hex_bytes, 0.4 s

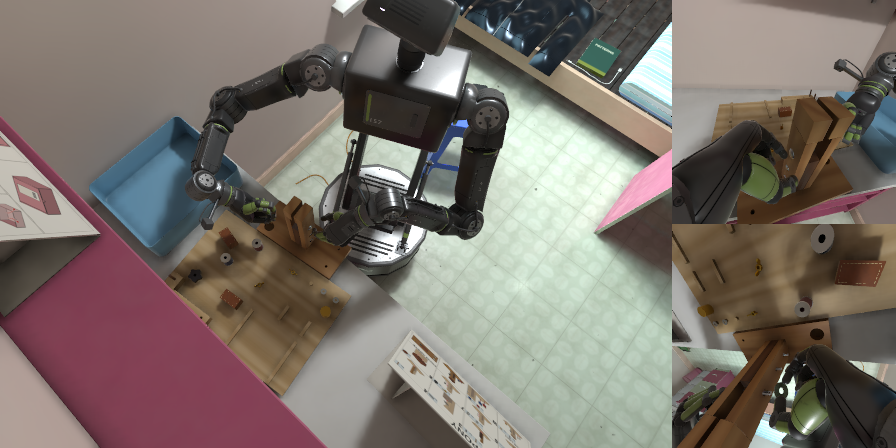R -157 1105 459, 100 7 -1, -7 99 -10, 11, tips 17 26 107, 19 59 108, 7 45 64, -10 42 57, -22 41 52. L -36 1095 420, -55 74 39, 57 0 82, 15, tips 15 -25 124, 15 -68 125, 7 -43 74, -10 -40 66, -21 -39 59. Base. Camera 1261, 1 93 36, 100 -1 0

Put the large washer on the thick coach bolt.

78F7DD8848B09E8AEAFFF800800800800800800800800800800800800800800800800800800800800800D95800800800800800800800800800800800800800800800800800800
